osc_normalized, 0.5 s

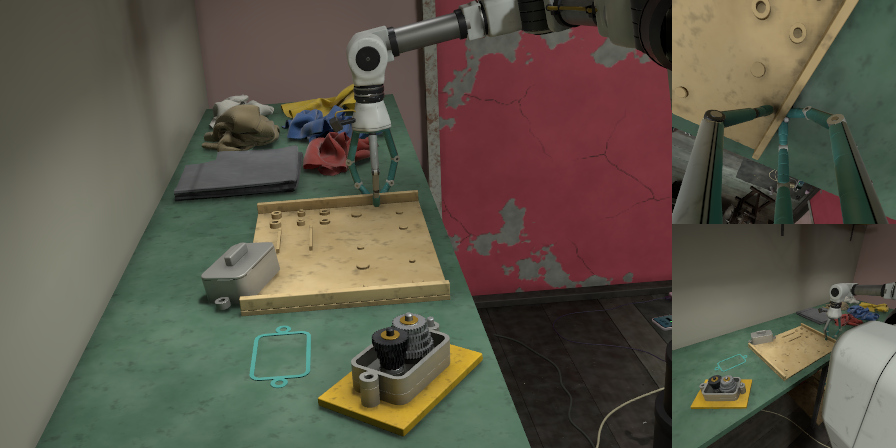R 517 -504 22, 0 0 -100, 9 -100 0, 18, tips 0 -25 200, 10 5 201, -9 4 200. Base. Camera 443 1108 608, 9 -93 -37, -99 -7 -8

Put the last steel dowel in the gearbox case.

[-0.006, 0.222, 0.441, 0.002, 0.000, -0.100, 0.97, 0.000, 0.000, 0.000, -0.008, 0.005, -0.001, 0.013, 0.003, -0.001, 0.000, 0.000, 0.000]
